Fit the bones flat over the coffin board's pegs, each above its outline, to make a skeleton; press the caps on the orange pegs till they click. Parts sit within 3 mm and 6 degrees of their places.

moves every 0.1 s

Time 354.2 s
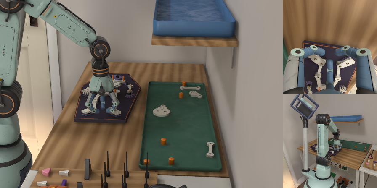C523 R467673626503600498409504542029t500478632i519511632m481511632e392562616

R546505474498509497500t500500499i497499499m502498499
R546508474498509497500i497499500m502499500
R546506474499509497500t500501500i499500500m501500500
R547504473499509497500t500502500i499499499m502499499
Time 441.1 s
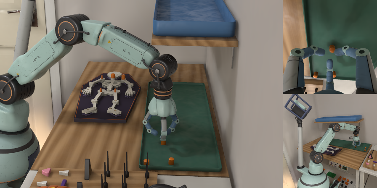C523 R519675582500600500591500458028t500478633i519511633m481511633e443591620

R506503504
R505506503
R502508501
R500510500
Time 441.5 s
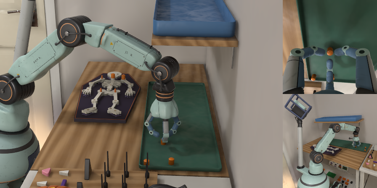C523 R520678583500600500591500458028t500478633i519511633m481511633e445593620

R500511500
R500509500
R500506500
R500503500500499500500
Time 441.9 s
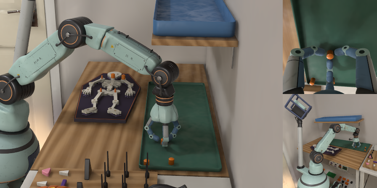C523 R520681583500600500591500458028t500478633i519511633m481511633e446594620

hold
hold
Rt500505500i495497500m505497500
hold
Rt500505500m505497500
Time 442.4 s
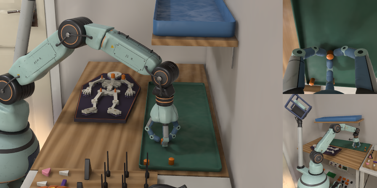C523 R520681583500600500591500459021t500481633i516509633m484509633e446594620

Rt500504500i495497500m505497500
Rt500504500i495497500m505497500
Rt500499500i499500499m501499499
Rt500501498i496498496m504498496
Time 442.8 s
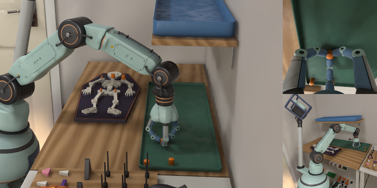C523 R520681583500600500591500459015t500484633i513508634m487507634e446594620

Rt500504496i493496493m508496493
Rt500507495i491495493m510495493
Rt500506497i492495495m508496495
hold
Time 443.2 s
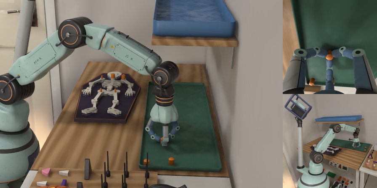C523 R520681583500600500591500459013t500485631i513507631m488506632e446594620

Rm508496495
hold
R500499500
R500495500
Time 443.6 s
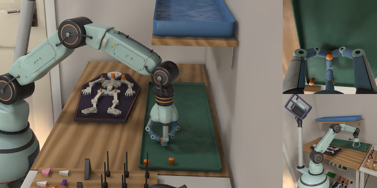C523 R520681583500600500591500459013t500485632i513507632m488506632e446594620

R500491501
R497489506
R493489514
R487493528
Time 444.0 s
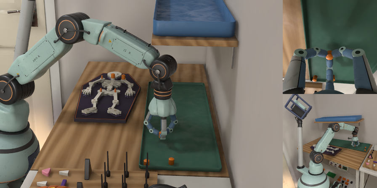C523 R518677588500600500591499458013t500485632i513507632m488506632e443590622

R483497540
R480498547
R479498548
R479498548501499501500
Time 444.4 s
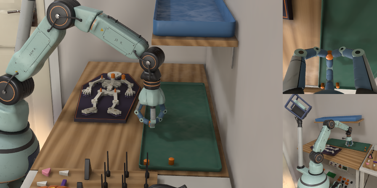C523 R509676608501600500591499459013t500485632i513507632m488506632e434580631

R478499550
R479500549
R478500549
R478499549
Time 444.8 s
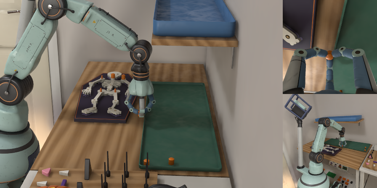C523 R501676627500600500591500459013t500485632i513507632m488506632e425573639

R479499549
R479499548
R479497549501499500500
R479492548
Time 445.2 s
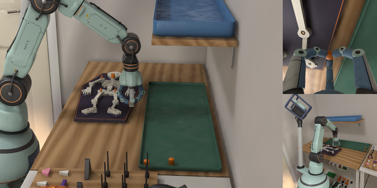C523 R490675651501600500592500460013t500485632i513507632m488506632e416568643

R479488547
R479489547
R479492549
R480491547501499501500
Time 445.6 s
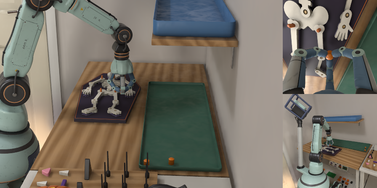C523 R480670672500600500592500460013t500485632i513507632m488506632e409566645

R482490541
R486494533
R491500522
R495502511
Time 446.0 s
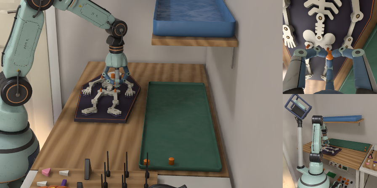C523 R474669685500600501592500461013t500485632i513507632m488506632e408565646

R499501503
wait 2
R500500500
hold
R499501499
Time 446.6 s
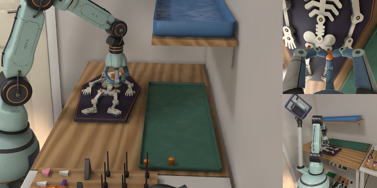C523 R474669685500600501592501461013t500485632i513507632m488506632e408565646

R496503496500500499500
R496504496
R498502498500500499500
Rt500506496m507495496
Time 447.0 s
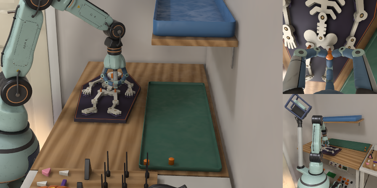C523 R473670684501600501592500461013t500485632i513507632m488506632e407565646

hold
hold
hold
R500502499
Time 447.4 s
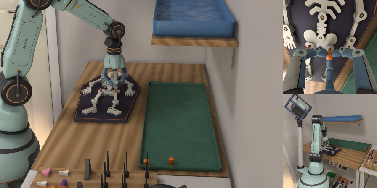C523 R473670684501600501592499461013t500485631i512507632m488506632e407565646

R500503499501499501500
R500505500
R500507500
R500508500
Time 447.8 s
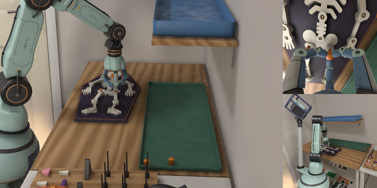C523 R473672684500600502592501462013t500485631i512507632m488506632e408565646

R500507500
hold
hold
R500500500
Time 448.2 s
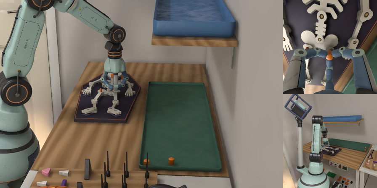C523 R473674684500600502592501462013t500485631i512507632m488506632e409566646

hold
Rt500507495i491495494m510495493
R500502500t500511492i486491489m516492488
R500505500t500512492i484491488m517491487
R500507500
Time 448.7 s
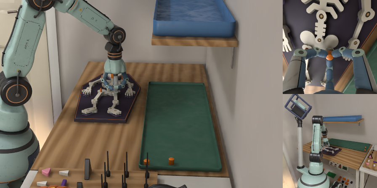C523 R473675684500600502592501462012t500485631i512507631m488506632e409566647

R500507500m517490487
R500510500i484490488
R500512500i483490487m518491486
R500512500
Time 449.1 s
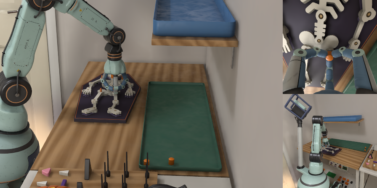C523 R473676684501600502592500462013t500485630i512507631m488506631e410566647

hold
R500511499
hold
R500506500
R500501500
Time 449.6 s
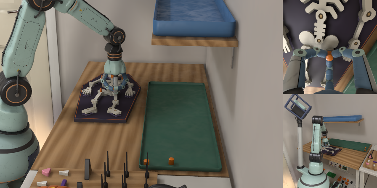C523 R473676684501600502592500462013t500485630i512506631m488506631e410566647

R500498500
R500496500
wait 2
Rt500510493i485492488m516492487
R500497499t500507495i489494491m512494491
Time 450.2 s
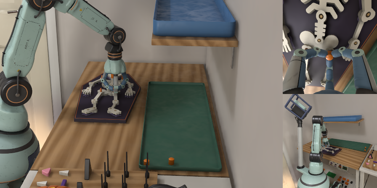C523 R473675684500600502592501462012t500485632i512506632m488506632e409566647

R500496499t500505497i492496494m509496494
R500495500t500503498i494497496m507497496
R500494500t500502498i495498496m505498496
R500493500t500502498i496498497m504498496
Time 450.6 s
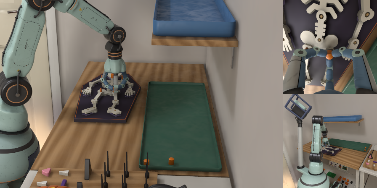C523 R473674684500600502592501462014t500484632i512507633m487506633e409566647

Rt500502499i497499498m503498497
Rt500502499i498499499
Rt500501499i499499499m502498498
hold
Rm501499499
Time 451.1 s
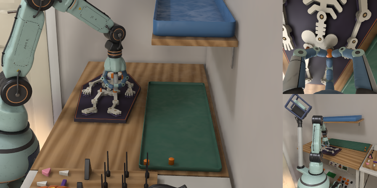C523 R473673684500600502592501462014t500484632i512507632m487507632e408565646

Rt500501500i499500500
Rt500499500i501501500m499501500
Rt500496500i503502500m497502500
Rt500495500i504502500m496502500
Ri504502500
Rt500499500i503502500m497502500
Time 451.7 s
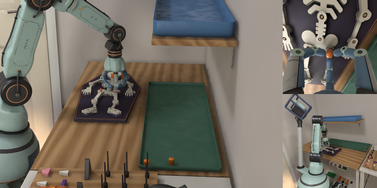C523 R473673684500600502592501462023t500479632i516509632m484509633e408565646

hold
hold
R500496499
R500491498
R502489494500499500500
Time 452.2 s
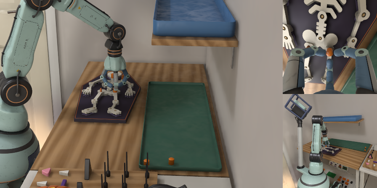C523 R473671683500600502592500462025t500479632i517510632m482510633e407565646

R505490487500498500500t500499500i502501500m499501500
R510497475500496500500
R515505462500493500500
R517511455499492500500
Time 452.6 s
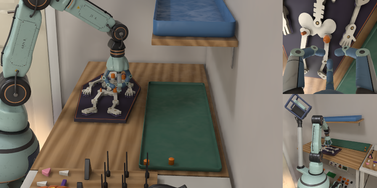C523 R478670673500600502595501468027t500479632i519511632m481511633e407565644

R518513454499492499500
R518510453499491499500
R518505452499491500500
R519502451499491500500
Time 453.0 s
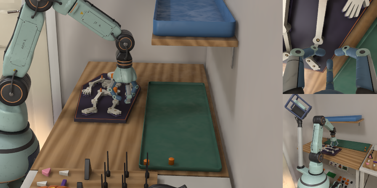C523 R486674652500600502598500481028t500479632i519511632m481511633e412567643

R519501452499491500500
R519502452499491499500
R519504451499491499500
R519503452499492500500
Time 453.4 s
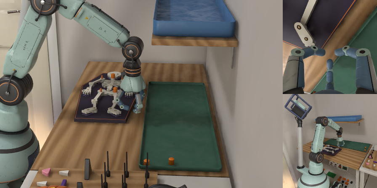C523 R494675631500600502600500494028t500479632i519511632m481511633e419570640

R519501452499492500500
R519500452499491499500
R519500451499491499500
R518501452499491500500
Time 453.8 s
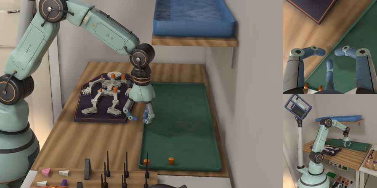C523 R503675610500600501600500507028t500479632i519511632m481511633e428575633

R519501452499491500500
R519500453499492500500
R518500453499492500500
R518501452499491499500
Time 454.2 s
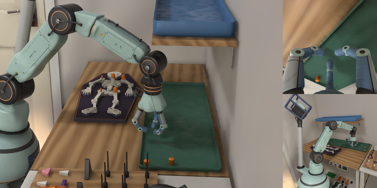C523 R511675588499600501598500521028t500479632i519511632m481511633e438585624

R518501452499491499500
R518500452499491500500
R518500452499492500500
R518501455500492499500
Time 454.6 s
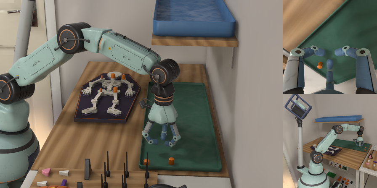C523 R520675567499600500594501534028t500479632i519511632m481511633e447599611

R517501458500492499500
R513500468499494499500
R509500479499496500500
R505500490
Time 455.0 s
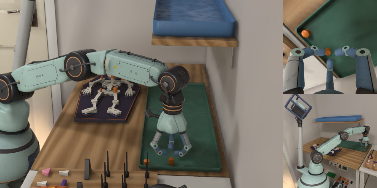C523 R525675552499600500590500543028t500479632i519511632m481511633e453619600

R502501497
hold
hold
hold
hold
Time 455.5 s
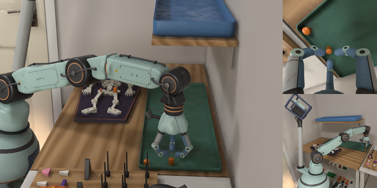C523 R526675552500600500590500543028t500479632i519511632m481511633e454621599

hold
R501500501
hold
R500500500
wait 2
R499505498500500499500
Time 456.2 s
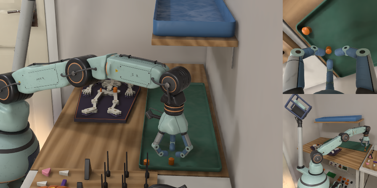C523 R526675552500600500590500543028t500479632i519511632m481511633e454621599

R499510496
R499512497
R500512499
R500508500
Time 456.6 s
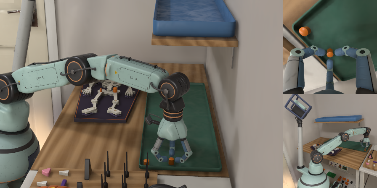C523 R526680551500600500590500543028t500479632i519511632m481511633e453620599

R500505500
hold
R500501500
Rt500505500i496497500m504498500
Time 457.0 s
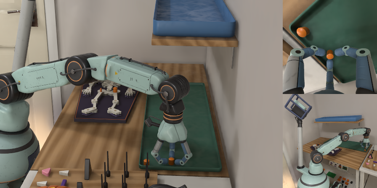C523 R526681551500600500590500543028t500479632i519511632m481511633e453620599

hold
Rm504498500
Rt500503501i496498500m504497500
Rt500503501i496498500m504497500
